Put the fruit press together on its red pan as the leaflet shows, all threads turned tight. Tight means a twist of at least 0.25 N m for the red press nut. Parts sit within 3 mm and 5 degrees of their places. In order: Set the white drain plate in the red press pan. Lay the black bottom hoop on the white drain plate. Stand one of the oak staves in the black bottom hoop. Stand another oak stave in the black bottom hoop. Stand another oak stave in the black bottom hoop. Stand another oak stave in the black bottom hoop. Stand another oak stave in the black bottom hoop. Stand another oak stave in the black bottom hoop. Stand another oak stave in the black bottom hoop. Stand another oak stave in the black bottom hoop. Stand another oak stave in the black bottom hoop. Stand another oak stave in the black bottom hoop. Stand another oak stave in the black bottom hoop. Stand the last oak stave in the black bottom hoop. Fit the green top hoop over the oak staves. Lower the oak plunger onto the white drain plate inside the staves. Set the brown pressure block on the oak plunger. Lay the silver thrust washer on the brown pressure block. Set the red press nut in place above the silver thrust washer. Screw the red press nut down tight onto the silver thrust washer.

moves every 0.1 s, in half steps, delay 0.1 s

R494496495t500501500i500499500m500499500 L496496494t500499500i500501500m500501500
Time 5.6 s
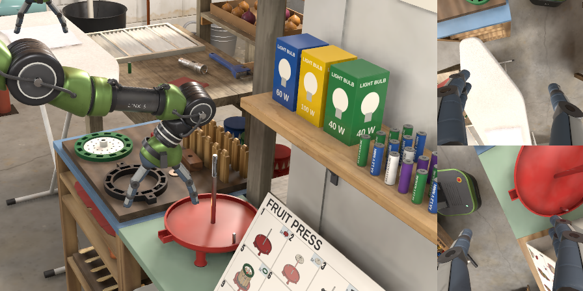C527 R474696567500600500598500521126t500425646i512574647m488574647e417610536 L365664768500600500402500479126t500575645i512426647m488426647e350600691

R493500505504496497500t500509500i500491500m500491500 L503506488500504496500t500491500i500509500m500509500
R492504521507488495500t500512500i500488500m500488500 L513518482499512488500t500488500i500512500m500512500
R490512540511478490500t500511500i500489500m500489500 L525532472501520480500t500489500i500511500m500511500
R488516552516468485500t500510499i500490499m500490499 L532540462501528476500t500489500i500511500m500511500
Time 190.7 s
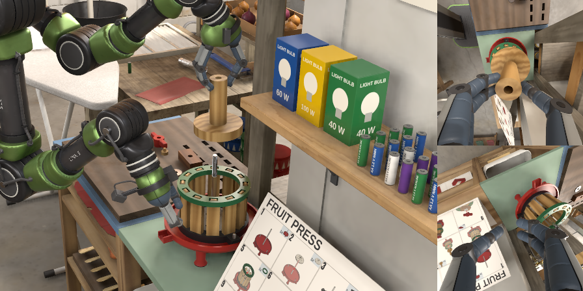C527 R483685536533585540470469590022t500480645i512519647m488519646e399681567 L504640597500600500596500529031t500523644i512476646m488475646e423632627

L497546497
L497526503
L497512500500502500500
L496504499
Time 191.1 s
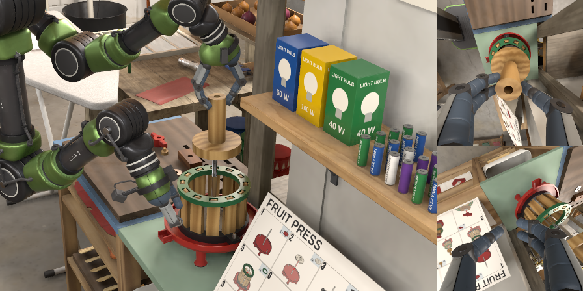C527 R483684537533585540470469590022t500480645i512519647m488519646e399681567 L504648596500600500597500525031t500523644i512476646m488475646e421636627

hold
hold
L497496503
hold
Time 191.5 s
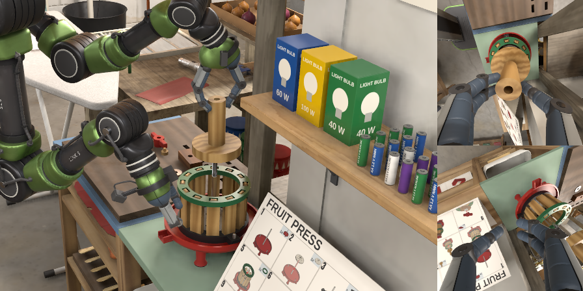C527 R483685536533585540470469590022t500480645i512519647m488519646e399681567 L504649596500600500597500525031t500523644i512476646m488475646e421636627

hold
hold
L496496502
L495496503
hold
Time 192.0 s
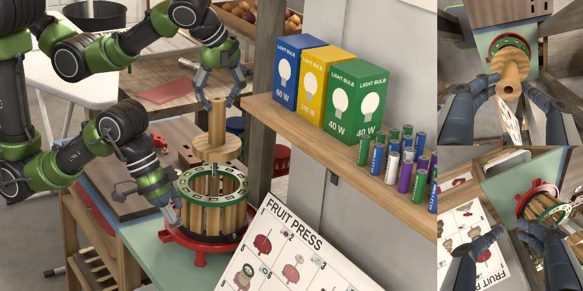C527 R483685536533585540470469590022t500480645i512519647m488519646e399681567 L504649596500600500597500525031t500523644i512476646m488475646e421636628

hold
hold
hold
Lm500521492
hold
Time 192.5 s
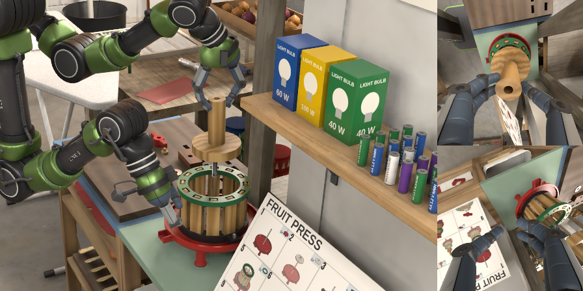C527 R483685536533585540470469590022t500480645i512519647m488519646e399681567 L504649596500600500597500525031t500523644i512476646m488476646e421636628

hold
L497506500497500503500
L496516502496500505500
L496522502
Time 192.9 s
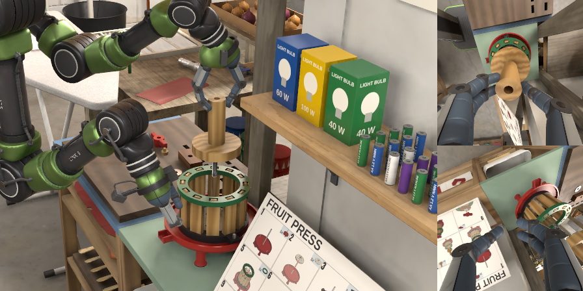C527 R483685536533585540470469590022t500480645i512519647m488519646e399681567 L504649596499600500597501525031t500523644i512476646m488476646e421636628

L496526502
L497538500
L497552500
L497568500
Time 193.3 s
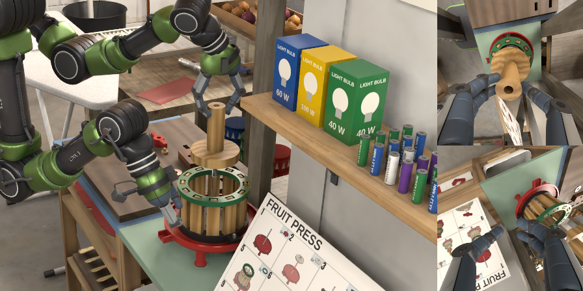C527 R483685536533585540470469590022t500480645i512519647m488519646e399681567 L504655596497600499597503525031t500523644i512476646m488476646e420639629

L496578502
L496582502
L496584502
L497582500
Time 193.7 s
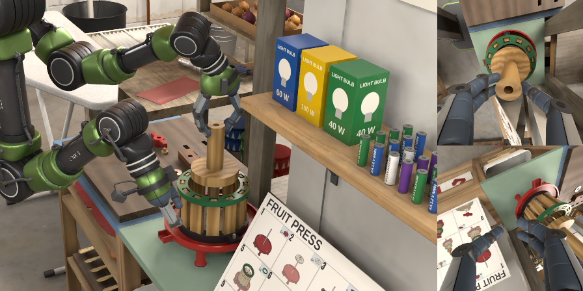C527 R483685536533585540470469590022t500480645i512519647m488519646e399681567 L504669596497600499597503525031t500523644i512476646m488476646e416644631

L497584500
L497582500
L496582502
L496576502
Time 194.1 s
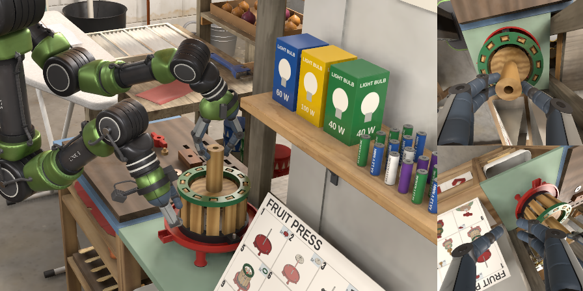C527 R483685536533585540470469590022t500480645i512519647m488519646e399681567 L504684596497600499597503525031t500523644i512476646m488476646e413648632

L496568502
L496550502
L497532500
L499514502
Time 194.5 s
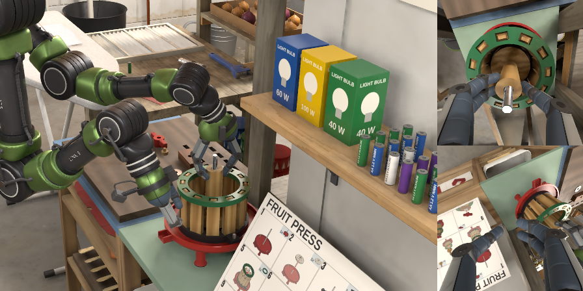C527 R483685536533585540470469590022t500480645i512519647m488519646e399681567 L504695596497600499597503525031t500523644i512476646m488476646e412650633

L497506500
hold
hold
hold
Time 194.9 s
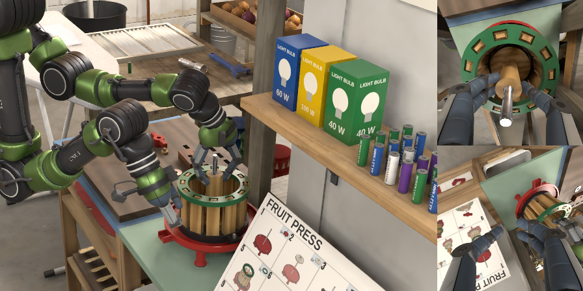C527 R483685536533585540470469590022t500480645i512519647m488519646e399681567 L504697596498600499597503525031t500523644i512476646m488476646e412650633

Lt500483495i500515495m500516495
Lt500494499i500505499m500506499
L497496503t500501500i500499500m500499500
L497490503t500502500i500498500m500498500
L497466503t500503500i500497500m500497500
L496442507500498500500t500503500i500496500m500496500
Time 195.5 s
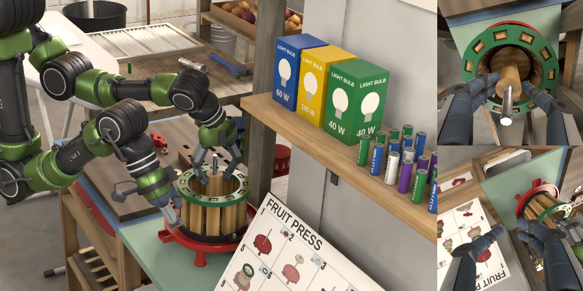C527 R483685536533585540470469590022t500480645i512519647m488519646e399681567 L504696596498600499597503525036t500527645i512474646m488473647e412650633

L490438534500494500500t500510500i500490500m500490500
L482456568500490500500
L476488602500488500500t500508501m500494500
L472516619500490500500
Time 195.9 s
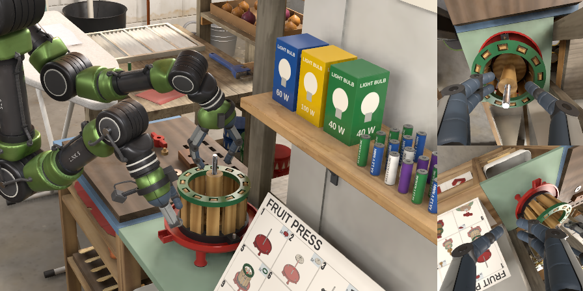C527 R483685536533585541470469590022t500480645i512519647m488519646e399681567 L502688605498600499596502529054t500536645i512465646m488464647e411653637

L471534626501490498500
L472542628501490498500
L472542628501490498500
L471542626502490501500
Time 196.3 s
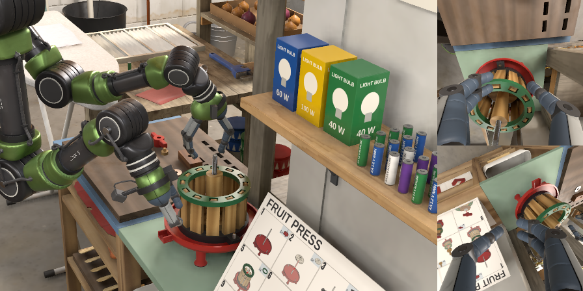C527 R483684536533585540470469590022t500480645i512519647m488519646e399681567 L498694627499600499594501535057t500538646i512464646m488464647e403663648

L471542626502490501500
L471542626501490498500
L472542628501490498500
L472542628501490498500
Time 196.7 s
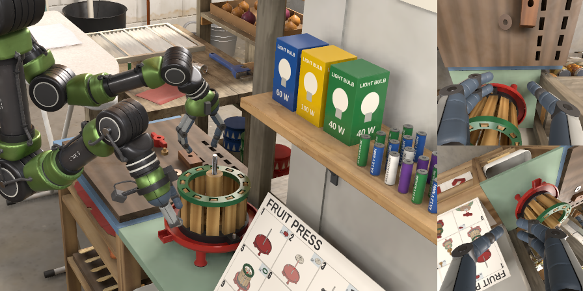C527 R483685536533585540470469590022t500480645i512519647m488519646e399681567 L493701648499600499592501540057t500538646i512464646m488464647e396669657

L472540628501490498500
L471542626501490498500
L471546624501490498500
L474554616503492500500
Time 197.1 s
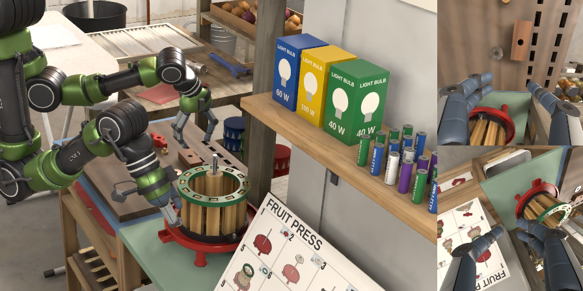C527 R483685536533585540470469590022t500480645i512519647m488519646e399681567 L489709670500600499589501546057t500538646i512464646m488464647e389673665

L480564590503490500500
L486572558501492498500
L491560526501494498500
L495544509
